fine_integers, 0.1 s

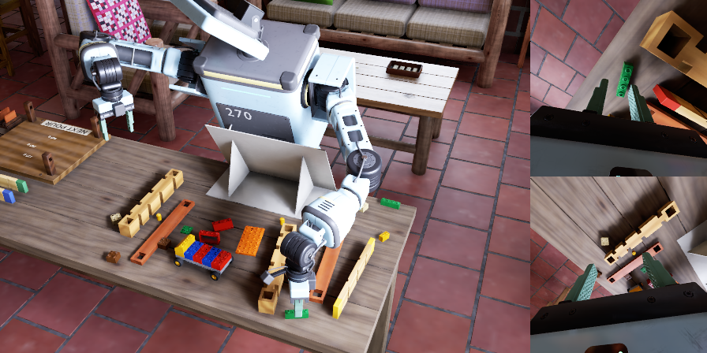R 385 -336 310, 1 -2 -100, -88 47 -2, 75. L 616 361 51, 1 0 -100, -90 -44 -1, 34. Base. Camera 1609 740 1244, -74 -34 -58, -41 91 -2
38533,-33556,30952,16207,-26848,406,7452,61647,36128,5094,-26670,16539,-119,3400,0,0,0

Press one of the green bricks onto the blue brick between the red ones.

38531,-33551,30932,16206,-26847,404,7453,61077,35740,4294,-26810,16464,-63,3400,1,0,0
